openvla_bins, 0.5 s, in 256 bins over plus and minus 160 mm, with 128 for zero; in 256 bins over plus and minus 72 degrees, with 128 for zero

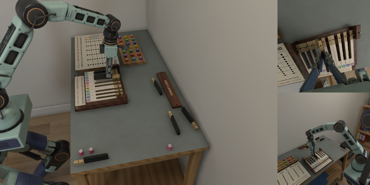R -162 -105 1254, -13 77 63, 21 64 -74, 10. Base. Camera 839, -1 -75 -66

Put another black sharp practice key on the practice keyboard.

128 134 133 128 129 127 0 128 128 128
